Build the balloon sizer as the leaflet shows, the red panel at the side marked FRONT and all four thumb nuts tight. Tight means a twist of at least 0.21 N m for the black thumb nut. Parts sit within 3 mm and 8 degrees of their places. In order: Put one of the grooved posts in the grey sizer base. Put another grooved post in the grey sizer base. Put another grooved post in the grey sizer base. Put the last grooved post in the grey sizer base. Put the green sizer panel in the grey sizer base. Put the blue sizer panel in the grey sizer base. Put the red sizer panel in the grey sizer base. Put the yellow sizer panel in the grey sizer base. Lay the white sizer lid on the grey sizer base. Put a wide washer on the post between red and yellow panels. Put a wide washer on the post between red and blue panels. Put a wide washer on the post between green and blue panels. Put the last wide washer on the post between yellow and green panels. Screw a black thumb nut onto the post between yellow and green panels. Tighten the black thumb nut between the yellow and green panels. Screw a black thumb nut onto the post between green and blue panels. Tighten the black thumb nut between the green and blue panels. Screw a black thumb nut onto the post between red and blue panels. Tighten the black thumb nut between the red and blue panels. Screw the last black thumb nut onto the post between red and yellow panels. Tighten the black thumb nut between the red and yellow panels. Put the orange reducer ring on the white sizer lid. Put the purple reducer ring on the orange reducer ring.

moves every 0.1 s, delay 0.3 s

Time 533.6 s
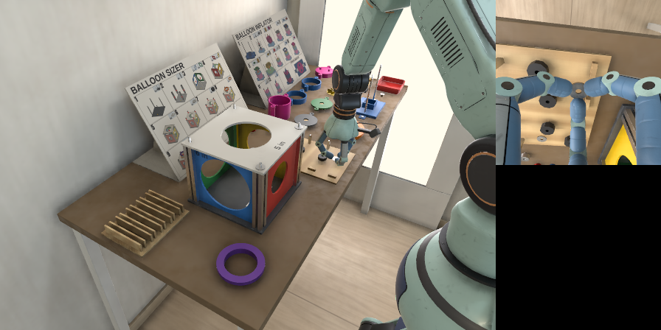C536 R559652466500600501418500443015t500484632i514508633m486507633e570516417

R474457496
R472458495
R469462494
R464469492
R459476490
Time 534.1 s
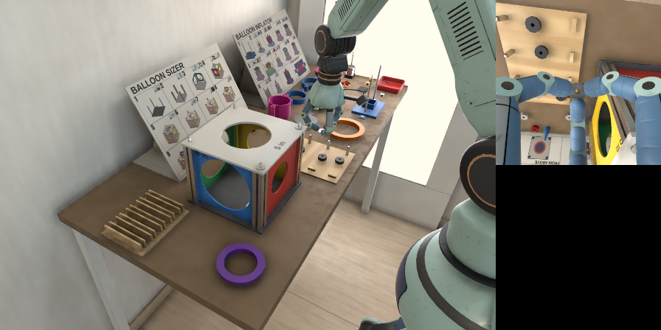C536 R545627464500600501418500443015t500484632i514508633m486507633e568505403

R455485487
R452492485
R452497485
R451499484
R451500484
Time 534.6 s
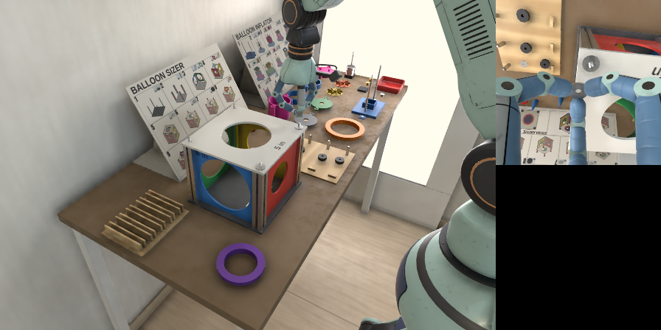C536 R523613458500600501418500443015t500484632i514508633m486507633e562504397

R451501484
R452500484
R451500483
R451501483
R451501484
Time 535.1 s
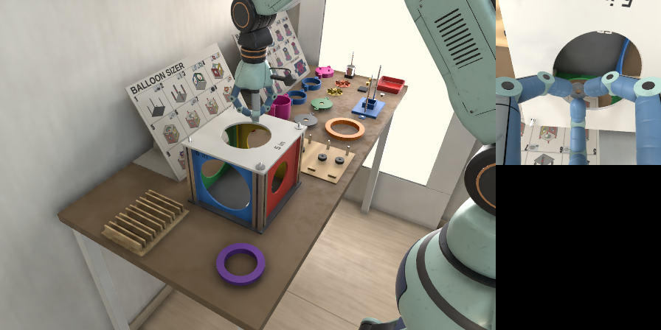C536 R496612449500600500418500443015t500484632i514508633m486507633e550510396

R453500485
R458500486
R469501490
R480501494
R491500497
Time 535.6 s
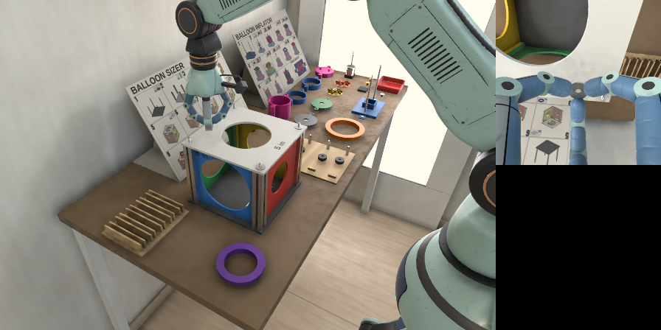C536 R471612441500600500418500443015t500484632i514508633m486508633e538519395

hold
hold
hold
hold
R500501500
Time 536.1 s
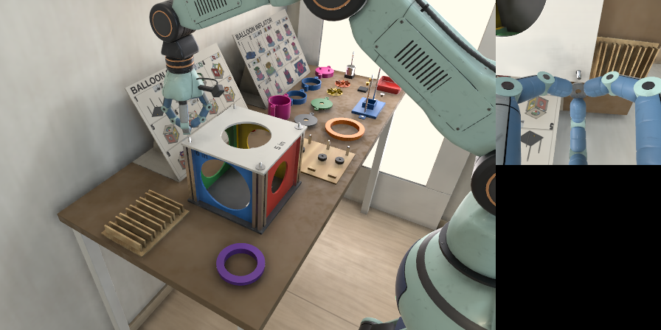C536 R462612437499600500418499443015t500484632i514508633m486508633e533524394

R500503500
R499505500
R499506500
R499505500
R500505500
R500505500
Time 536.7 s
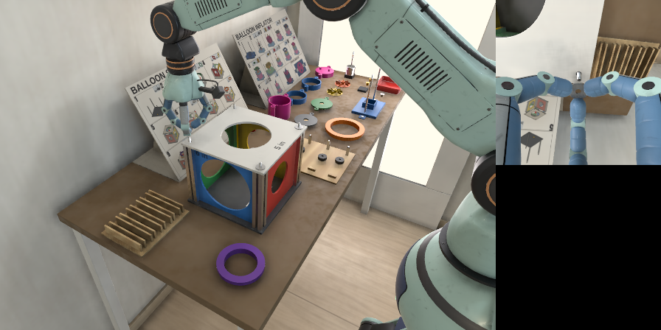C536 R462614437499600500418499443015t500484632i514508633m486508633e533525395

R500505500
R500505500
R500505500
R500505500
R500505500
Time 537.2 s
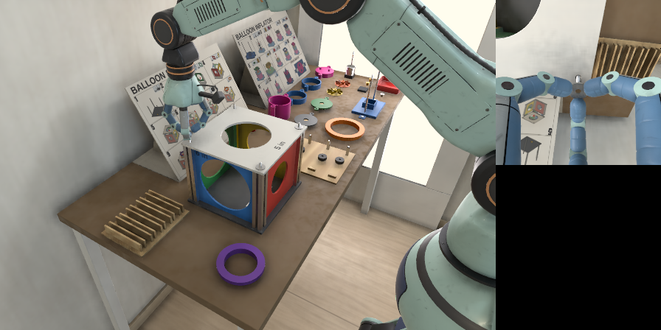C536 R461616437499600500418499443015t500484632i514508633m486508633e532526395

R500505500
R500506500
R500500500
hold
hold
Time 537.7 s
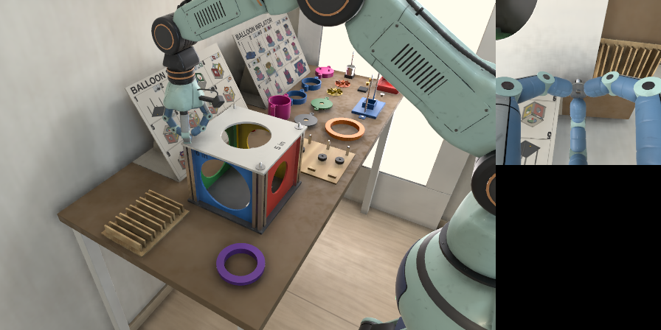C536 R461619437499600500418499443015t500484632i513508632m486508633e532527395

hold
hold
hold
R500498500
R500496500
R500493500
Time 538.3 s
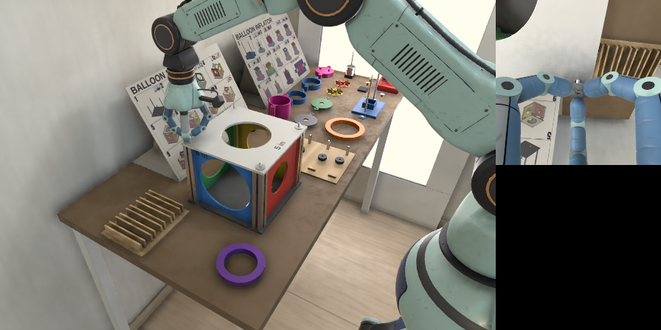C536 R461619437499600500418499443015t500484632i513507632m486508633e532527395

R500490500t500503499i495499498m505496496
R500488500
R500489500
R500492500
R499495500
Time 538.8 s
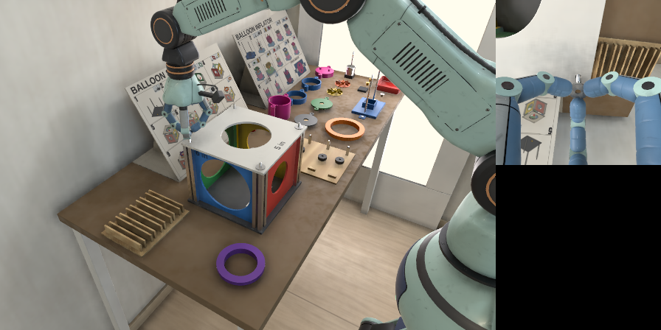C536 R461614437499600500418499443015t500484633i513507632m486507633e533525395

hold
hold
R501500500
hold
R500500500
R500502500
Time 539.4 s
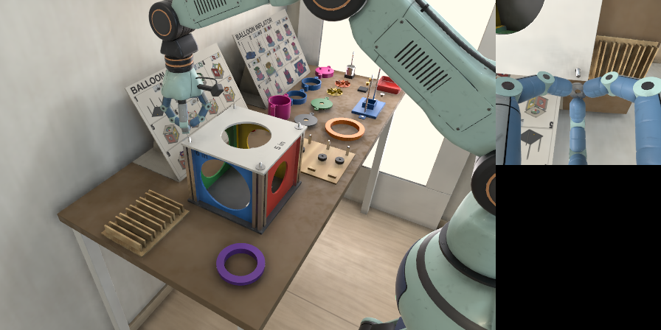C536 R461612437499600500418499443015t500484633i513507632m486507633e533524394

R500504499
R500505499
R501506500
R501506500
R500505500
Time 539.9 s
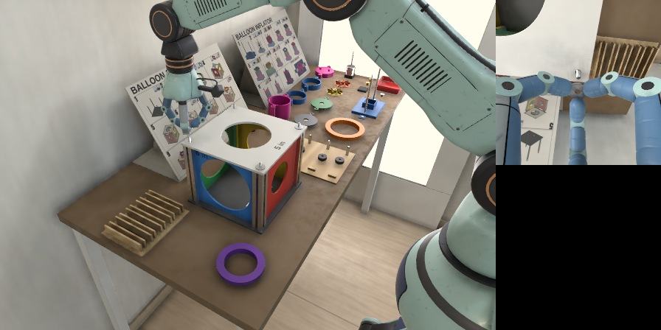C536 R461613437499600500418499443015t500484633i513507632m486507633e533524394

R500505499
R500505499t500503498i496500499
R500505500
R500505500
R500505500
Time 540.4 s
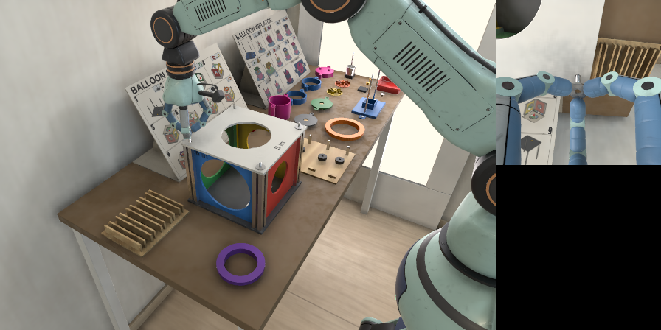C536 R462616437499600500418499443015t500484633i513507632m486507633e532525395

R500505500
R500505500
R500505500
R500505500
R500505500
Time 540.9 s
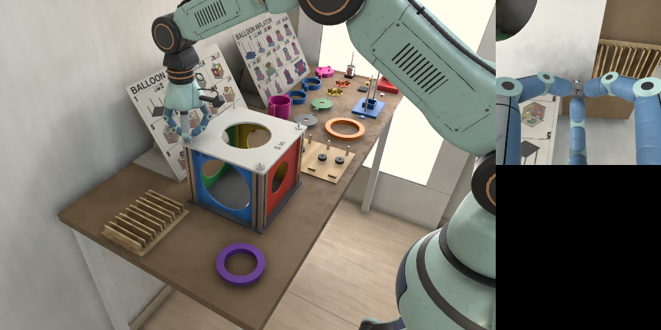C536 R462619437499600500418499443015t500484633i513507633m486507633e532526395

R500505500
R500505500
hold
R500501500
hold
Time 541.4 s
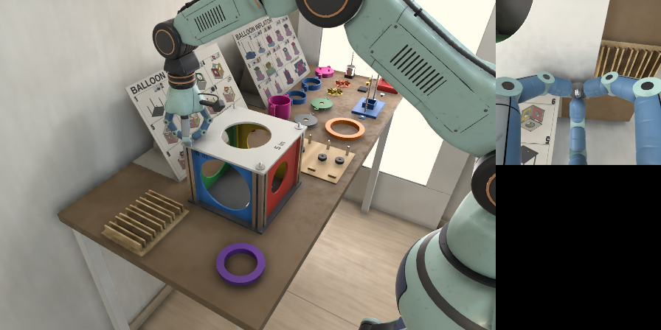C536 R462621437499600500418499443015t500484633i513507633m486507633e531527395

hold
Rt500502499i498499499m503498498
R500500500t500500501i499500500m501500500
R500499500t500498500i502501500m498501500
R500498500t500495500i504502500m496502500
R500496501i505503500m495503500
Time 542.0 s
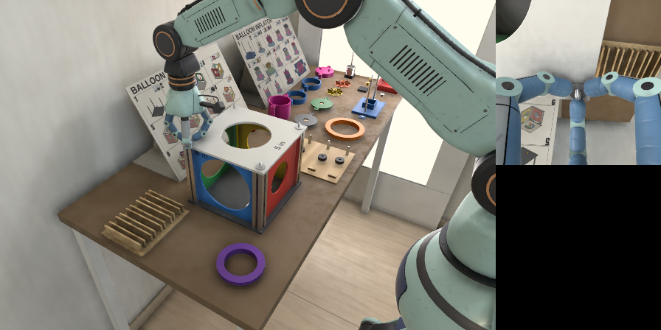C536 R462622437499600500418499443015t500484633i513508633m486507633e531527395

R502492502m497502500
R508486508
R515482515m500501500
R524485523
R531491530
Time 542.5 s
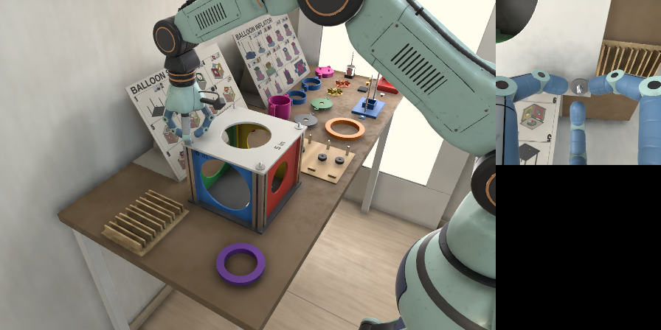C536 R462619438499600500418499443025t500479633i518510633m482510633e532526395

R534495535
R535499535
R535501536
R536501536
R536502536
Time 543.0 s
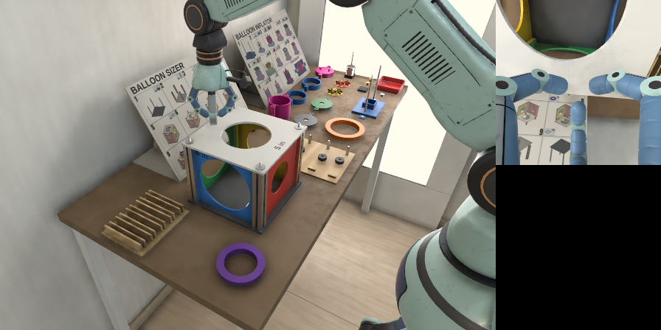C536 R480613455499600500418499443026t500479633i518511633m482511633e542521402

R536504536
R535507535
R534510535501501500500
R532516533
R531522531
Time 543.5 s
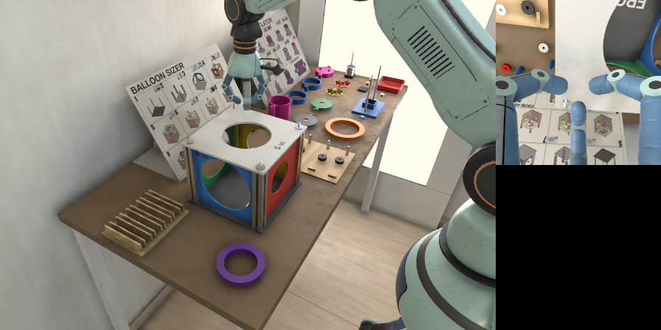C536 R500615475499600500418499443026t500479633i518511633m482511633e550522411

R527530527
R525536524
R522540520
R521542517
R520543516
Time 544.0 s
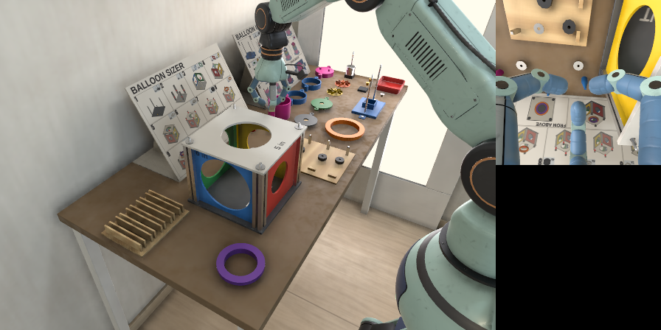C536 R516629491499600500417499444026t500479633i518511633m482511633e555531422

R519543515
R519541515
R517537513
R513528510
R507517506
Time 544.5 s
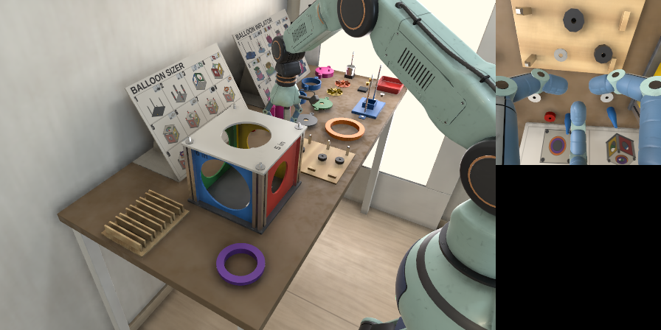C536 R526651500499600500417499444026t500479633i518511633m482511633e557542431

R503508503
hold
hold
hold
R500502500
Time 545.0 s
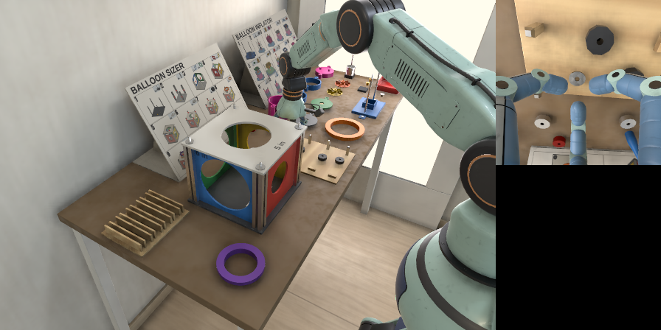C536 R531662504499600501417500444026t500479633i518511633m482511633e559552436

R500504500
R499508500
R499511501500499499500
R499513501
R498512500
R498508501
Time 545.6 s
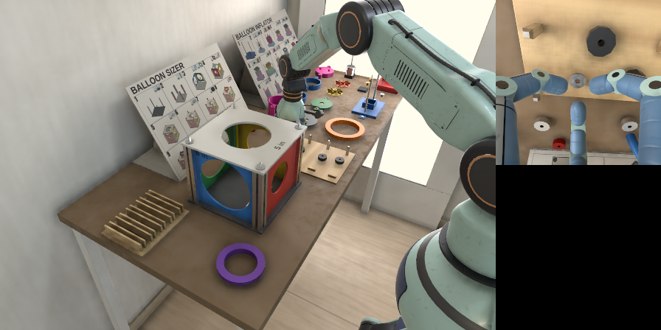C536 R531664504499600501417500444026t500479633i518511633m482511633e558555436

R499506501
R500503500
hold
hold
Rt500505500i496497500m504497500
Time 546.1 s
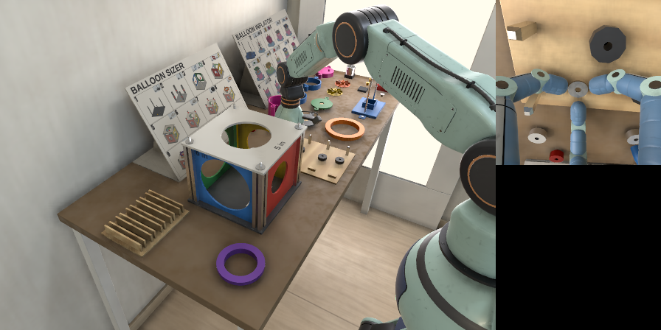C536 R530669504500600501418500443026t500479633i518511633m482510633e558559437

R500501500
Rt500505500i495497500m504497500
Rt500504500i495498500m505498500
R500501500t500504500i496498500m504498500
R500502500t500500499i498499499m502499499
Rt500502497i495497496m505498496
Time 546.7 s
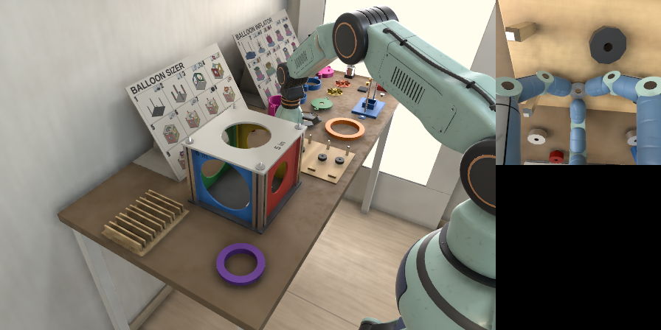C536 R530669504500600501418500443016t500484633i514508633m486508633e558558437

R500502500m505497496
R500501500m505498497
Ri495498497
hold
hold
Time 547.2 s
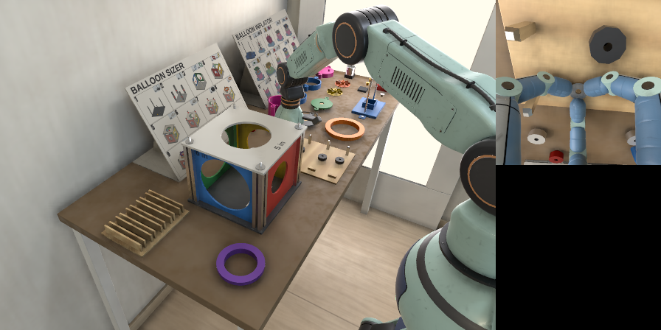C536 R530669504500600501418500443015t500484632i514507633m486507633e558558437

R500495500
R499489499
R495477498
R490467496
R486460493
R482457492
